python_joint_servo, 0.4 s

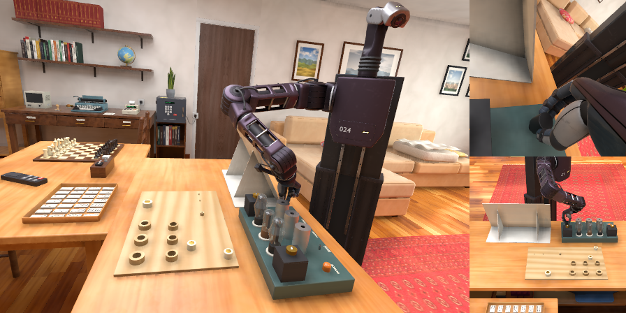R joints 86 46 -125 118 106 -69 -114, 281 -178 877, 0 0 -100, -100 8 0, 16, tips 8 24 104, 19 52 105, 5 53 105, -8 33 51, -17 33 46. Torso joints 724. Base. Camera 1074 27 1259, -85 -44 -28, -48 88 8
arm.servo_j([1.500, 0.809, -2.180, 2.051, 1.855, -1.212, -1.993])
arm.gripper.move(0.016)
arm.move_thumb(0.008, 0.024, 0.104)
arm.move_index(0.019, 0.052, 0.105)
arm.move_middle(0.005, 0.053, 0.105)
arm.move_ring(-0.008, 0.033, 0.051)
arm.move_little(-0.017, 0.033, 0.046)
torso.move(0.724)
base.move(0.000, 0.000, 0.000)

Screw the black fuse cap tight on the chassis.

arm.servo_j([1.480, 0.940, -2.152, 2.068, 1.894, -1.067, -1.790])
arm.gripper.move(0.001)
arm.move_thumb(0.019, 0.055, 0.090)
arm.move_index(0.017, 0.039, 0.100)
arm.move_middle(0.004, 0.036, 0.096)
arm.move_ring(-0.008, 0.034, 0.048)
arm.move_little(-0.018, 0.034, 0.044)
